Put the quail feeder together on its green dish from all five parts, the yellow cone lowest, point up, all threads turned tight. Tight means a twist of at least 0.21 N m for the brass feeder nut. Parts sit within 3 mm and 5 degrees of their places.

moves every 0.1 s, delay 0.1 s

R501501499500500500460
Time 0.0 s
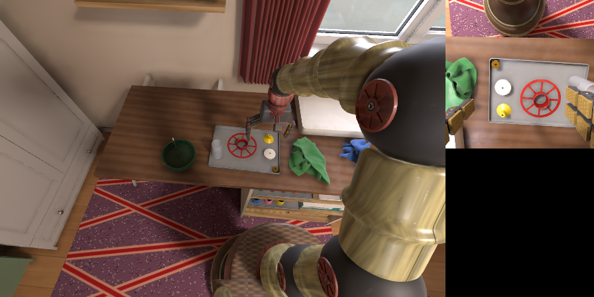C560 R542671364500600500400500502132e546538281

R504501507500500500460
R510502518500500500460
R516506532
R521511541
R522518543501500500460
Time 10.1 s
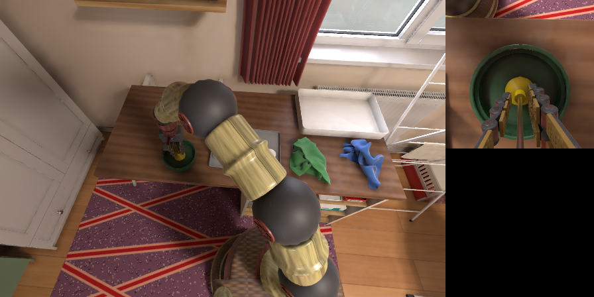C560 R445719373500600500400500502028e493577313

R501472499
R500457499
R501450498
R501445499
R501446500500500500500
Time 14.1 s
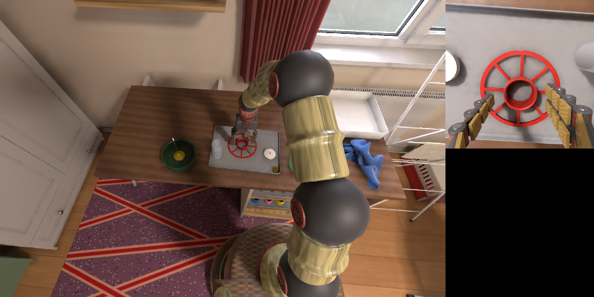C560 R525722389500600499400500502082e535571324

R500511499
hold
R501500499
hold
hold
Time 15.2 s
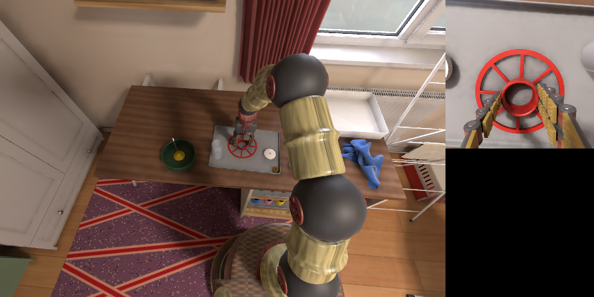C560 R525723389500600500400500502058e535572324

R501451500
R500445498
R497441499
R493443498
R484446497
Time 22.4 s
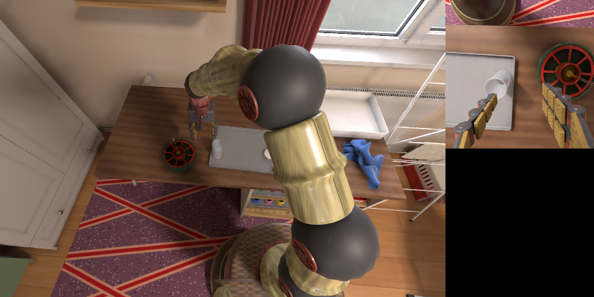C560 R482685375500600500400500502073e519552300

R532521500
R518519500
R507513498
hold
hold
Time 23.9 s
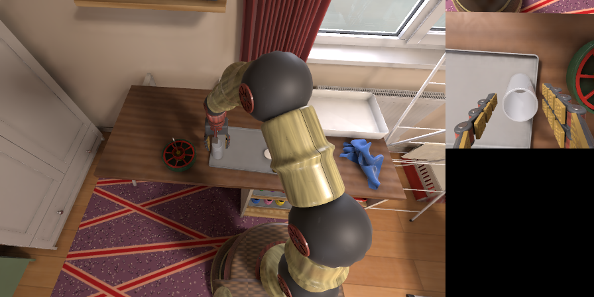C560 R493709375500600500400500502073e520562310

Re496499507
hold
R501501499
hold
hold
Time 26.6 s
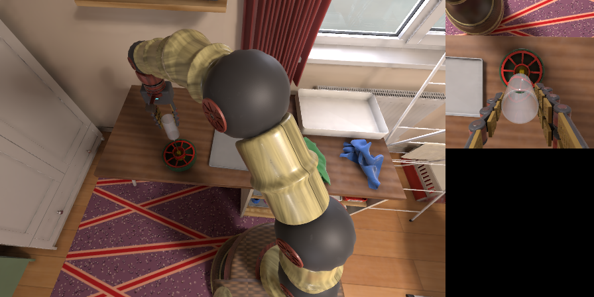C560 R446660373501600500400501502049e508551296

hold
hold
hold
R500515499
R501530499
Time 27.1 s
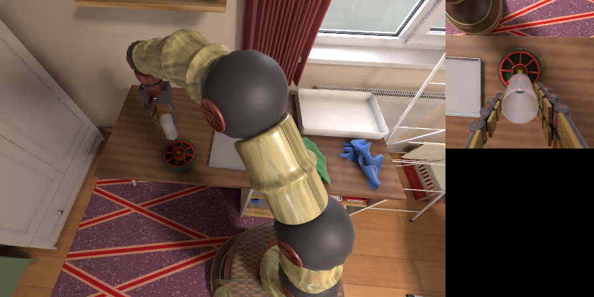C560 R445660373500600500400500502049e507551296

R502546498
R501550499
R501553499
R501552498
R501542498
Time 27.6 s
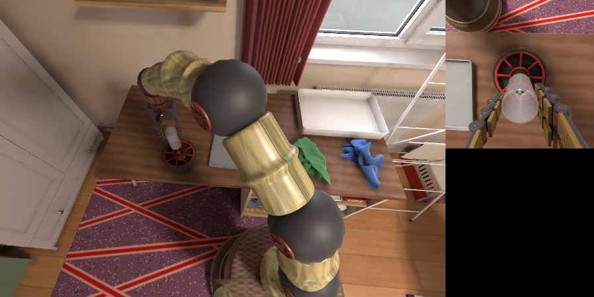C560 R445684373500600500400500502049e502559302

R502531498
R501519499
R502514499
R501511499
R501511499
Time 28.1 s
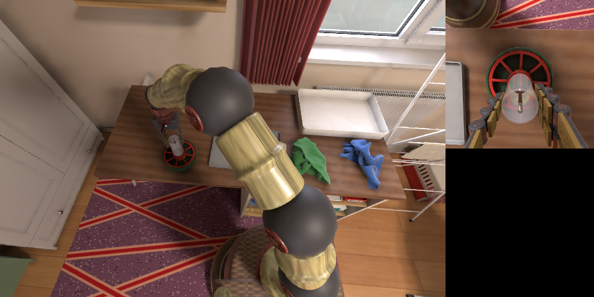C560 R445697373500600500400500502049e499565306

R500511499
R500510499
R501506499
hold
hold
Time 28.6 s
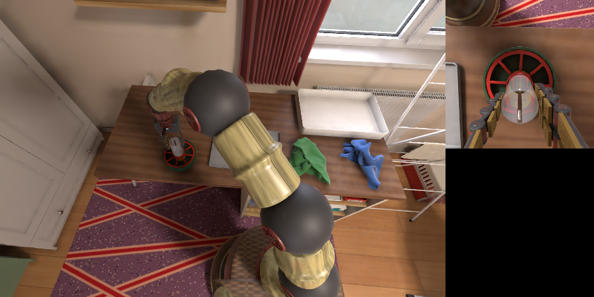C560 R445701373500600500400500502049e498567308

R501500499500500500511
hold
hold
hold
hold
hold
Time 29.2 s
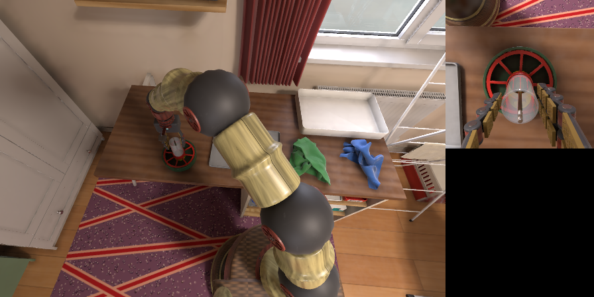C560 R445701373500600500400500502060e498567308

R501495499500500500513
R501485499
R501473499
R501464499
R501462499
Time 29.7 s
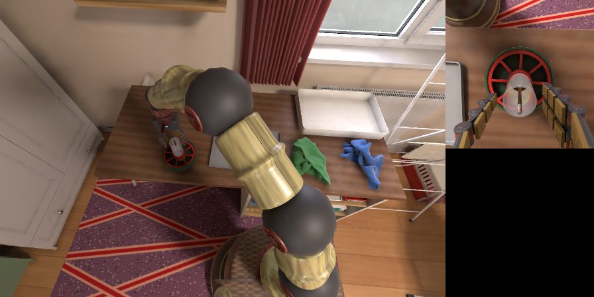C560 R445696373500600500400500502073e499565306

R501465499
R501475499
R501488499
hold
R501501499
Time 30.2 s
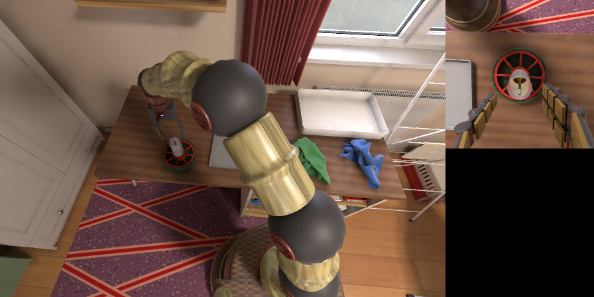C560 R445681373500600500400500502073e503559302

hold
R503500499500500500507
R516500499
R531500499500498500500
R546500500500493500500
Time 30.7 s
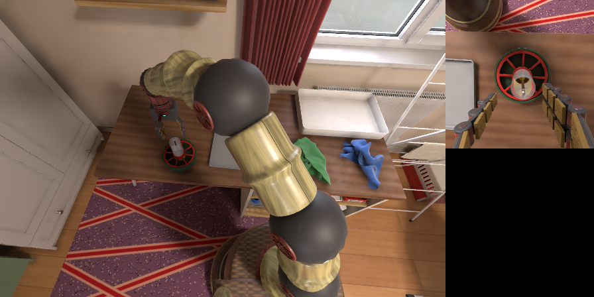C560 R451681373500600500400500501074e506557301

R553501500500487500500
R557502500500484500500
R557503499500484500500
R557503500500484500500
R557504499500484499500
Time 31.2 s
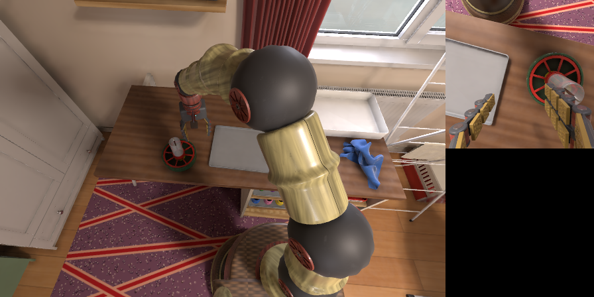C560 R475682373499600500402499479080e516552299

R557506500501484499500
R557507500501485499500
R556509500500485499500
R556511499500484499500
R555512500500484499500
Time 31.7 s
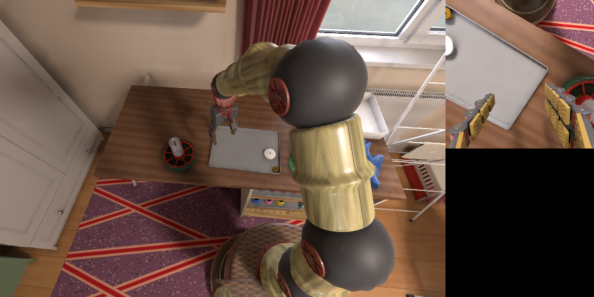C560 R502685374499600500412499453080e528549298

R556514500500484499500e520500508
R555516500500484499500
R554519500500484499500
R553521500501484499500
R553522500501484499500
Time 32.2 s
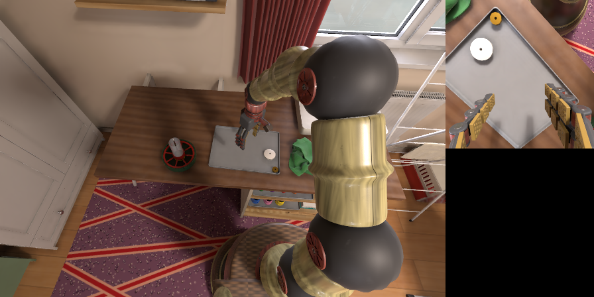C560 R532695375499600500430499428080e541551302

R552523500501485499500
R551525500500485499500
R546531500500488499500
R538536500500492499500
R524535500
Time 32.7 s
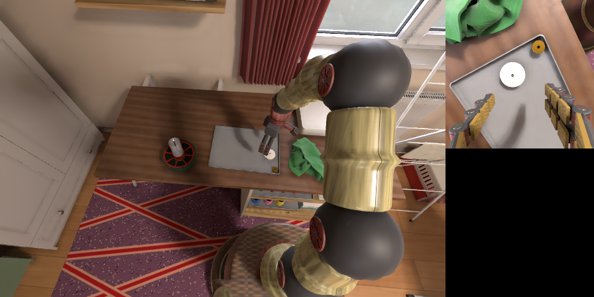C560 R554707375499600499447499415080e549555308

R512528500
R504517499
hold
hold
hold
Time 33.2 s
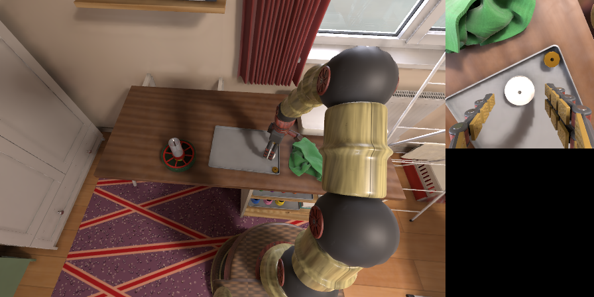C560 R558716375500600499448499414080e553562314

hold
R500501500
hold
R499501500
hold
R500501500
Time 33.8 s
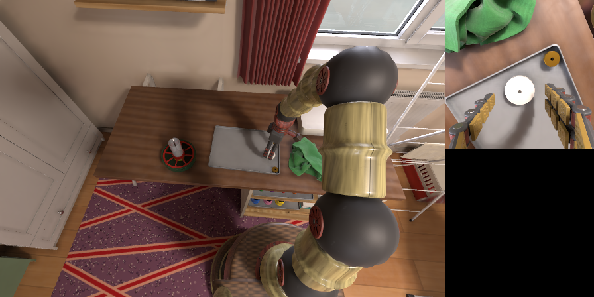C560 R558716375500600500448500414080e553562315

hold
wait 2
R500513499
R500525499
R500530499
R501524500
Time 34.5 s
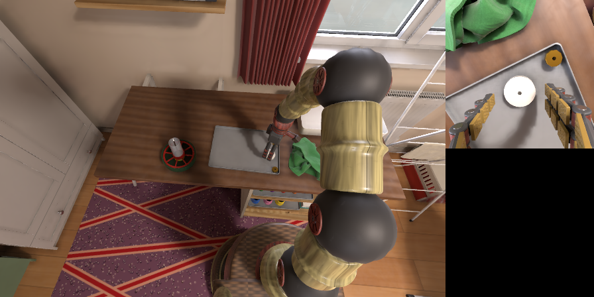C560 R558723376500600499448499414080e553567319

R501513498
R501505498
hold
R500501499501500500471
hold
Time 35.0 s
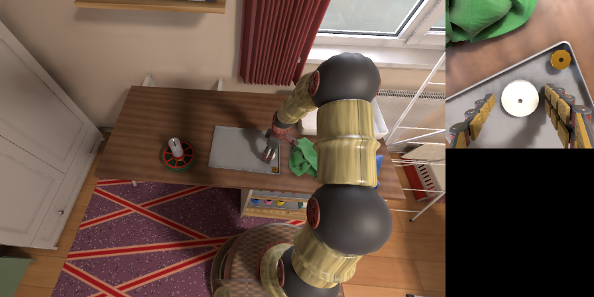C560 R558727375500600500448500414080e553569321

R500501499500500500500
R501501499
hold
hold
hold
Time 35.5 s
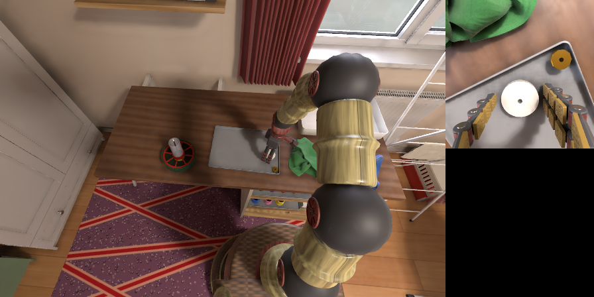C560 R558728375500600500448500414071e553569321

hold
hold
hold
R500500499500500500494
hold
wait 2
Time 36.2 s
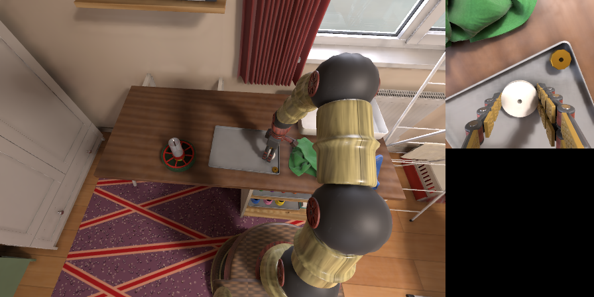C560 R558727375500600500448500414055e553569321

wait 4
R501500499
hold
hold
hold
R499485499
R495469499
R485454499
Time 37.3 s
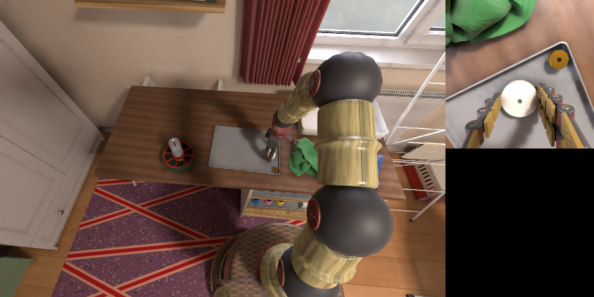C560 R558724375500600500448500414055e553568319

R474453497500501500500
R462457499500507500500
R455464499499513501500
R450469499499517501500
R449470499500517501500
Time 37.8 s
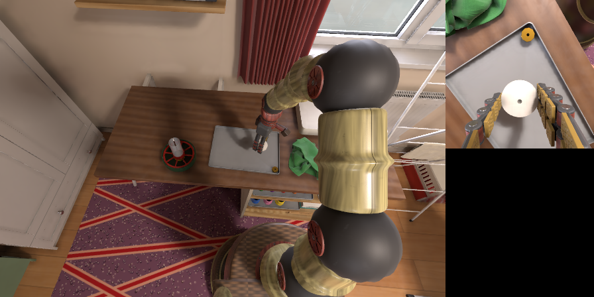C560 R541703375501600500439500421055e545555307

R448471498500518501500
R448472497500518501500
R447475498500518501500
R446478499500517501500
R444481499499517501500
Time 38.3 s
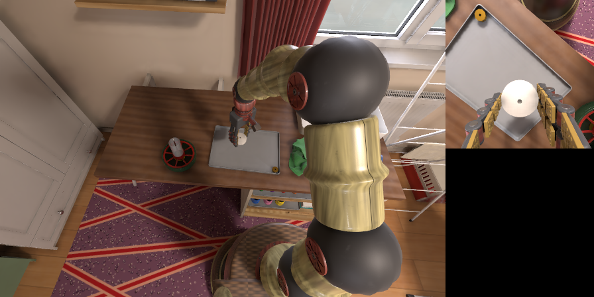C560 R512688374501600501416501446055e533549298

R443484498499518501500
R442487498500518501500
R442489498500518501500
R441490498500517501500
R442493498500517501500
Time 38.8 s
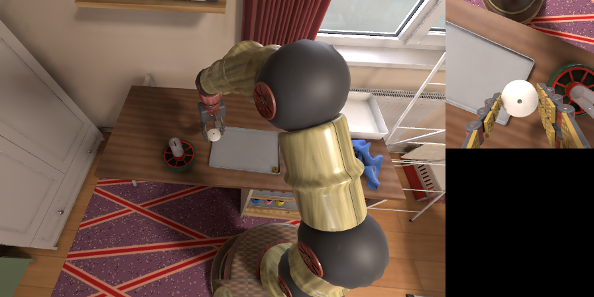C560 R486681374501600500404501471055e524549297

R442495498500517501500
R441496499500517502500
R441498498500515502500
R444499498501512501500
R454500498
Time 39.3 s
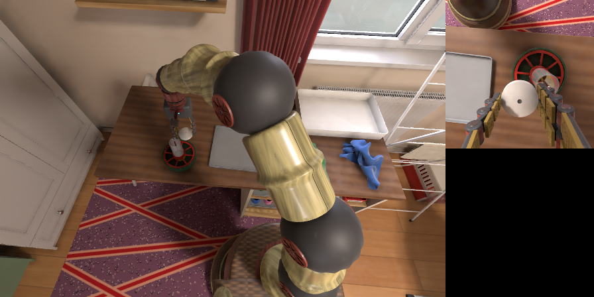C560 R457679373501600499400501498055e511554300

R467500499
R483500499
R495500499500500501500
hold
hold
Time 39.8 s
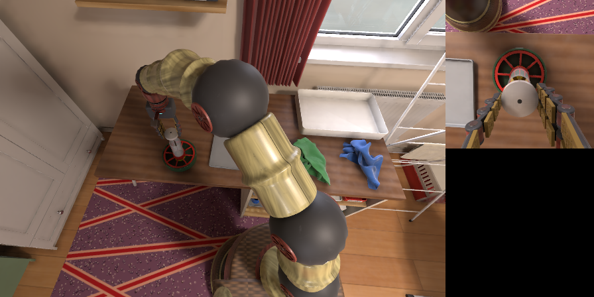C560 R445679373500600500400500502055e503558301

hold
R501508499
R502514499
R502517499
R502512499
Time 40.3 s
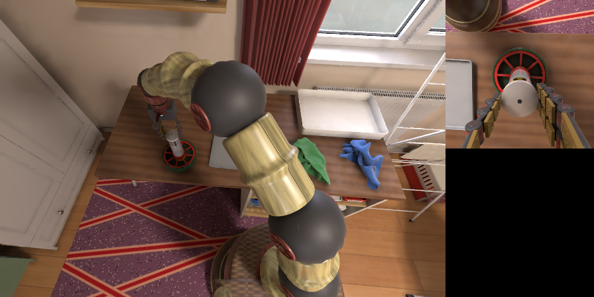C560 R445683373501600500400501502055e502560302

R501512499
R501515498
R501518498
R501517499
R501514499
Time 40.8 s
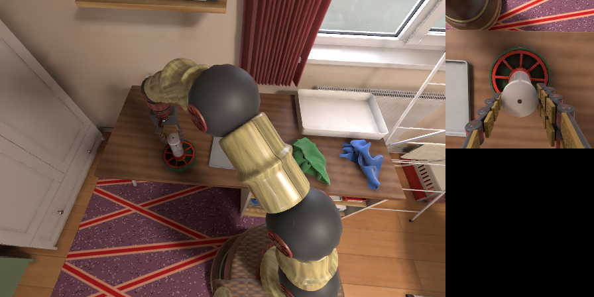C560 R445690373500600500400500502055e501562304

R501511499
R501506499
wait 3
R501500499500500500512
hold
hold
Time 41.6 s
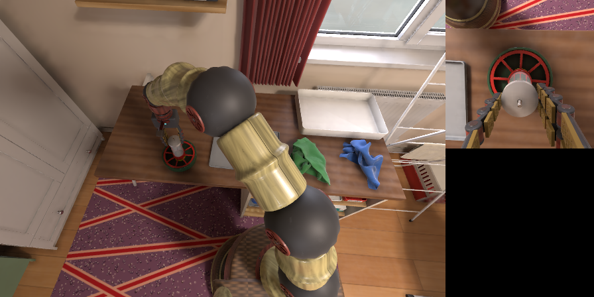C560 R445693373500600500400501502055e500564305

hold
hold
hold
R501499499500500501512
R501490499
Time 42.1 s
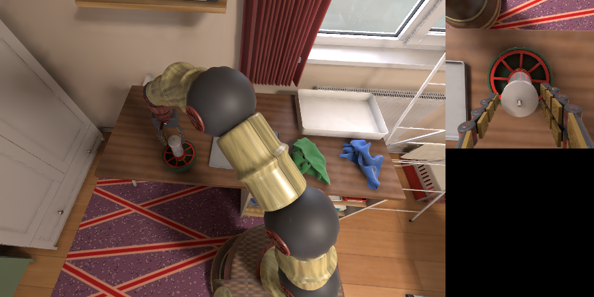C560 R445693373501600500400501502067e500564305

R502480499
R501472499
R501473498
R501482498
R501493499
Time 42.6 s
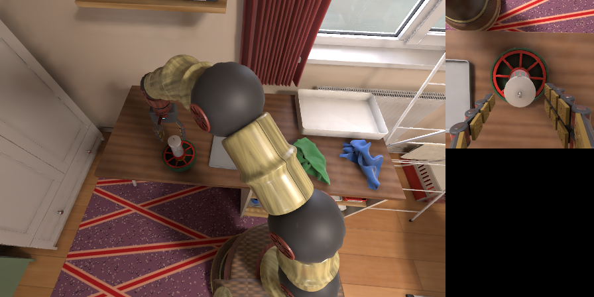C560 R445684373499600500400499502079e502560302

hold
hold
hold
R516500496500500500460
R533500493500501500500
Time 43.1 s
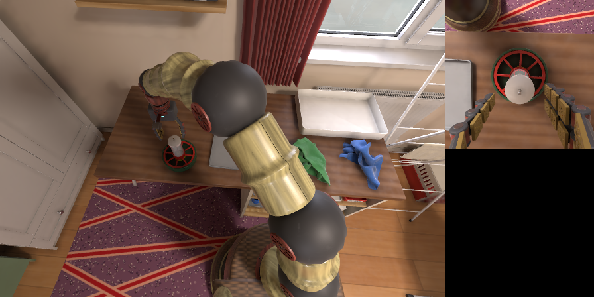C560 R445682373500600500400500502079e504559302

R550500491500503500500
R557501490500505500500
R559502490500506499500
R559503489500507499500
R558504489500506499500
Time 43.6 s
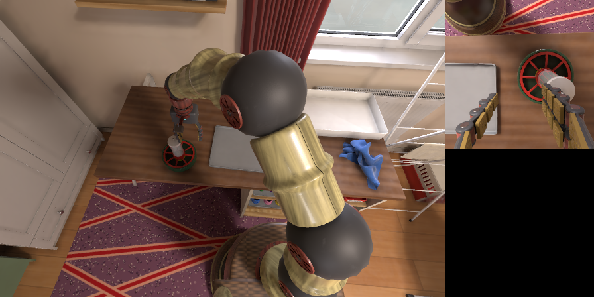C560 R467682370499600500400499508066e515552297

R559505489500506499500
R559506490500506499500
R559508490500507499500
R559510489500506499500
R558511490500506499500
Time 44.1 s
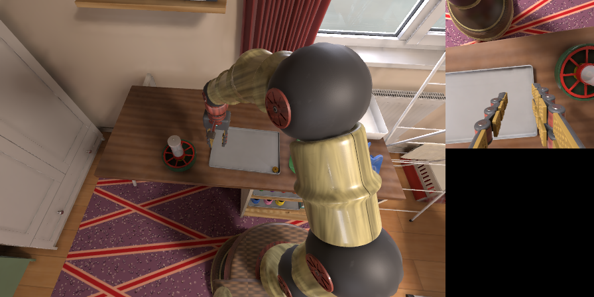C560 R499685365499600500402499520039e530546291

R558512490500506499500
R557514490500507499500
R557517490500506499500
R556520490500506499500
R555521491500506499500
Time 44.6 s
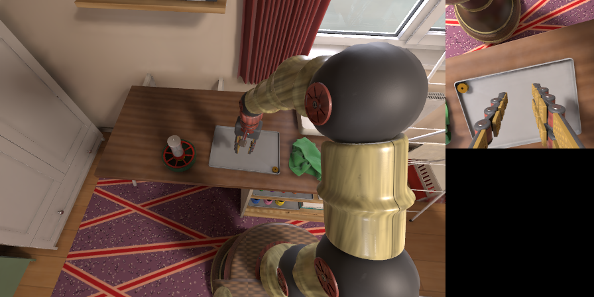C560 R527692360499600500405499530039e541546291

R555523491500506499500
R555524491500506499500
R553526490500506499500
R548532491500505499500
R541537493500503498500
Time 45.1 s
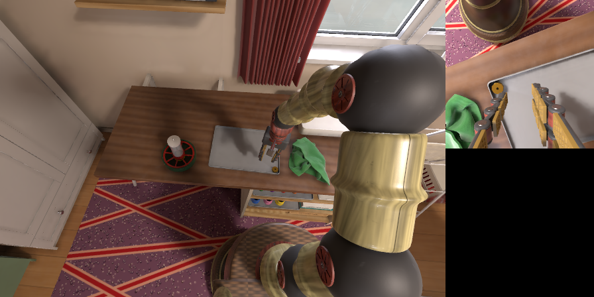C560 R551702356499600500408499539039e549549295

R527537496
R513531498
R504518499
R500507499
R500500500501501500500
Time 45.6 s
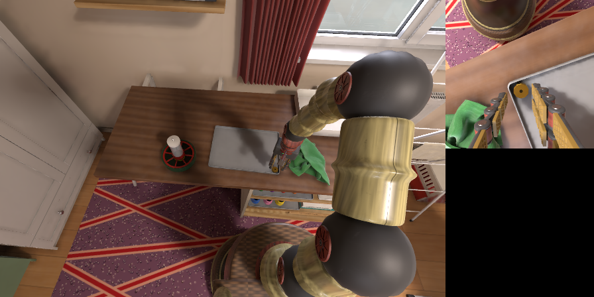C560 R563718354500600499409500542039e555557304

R500501499
R501501499500500500500
R499507500498502497500
R496517502496508492500
R495523502495509490500
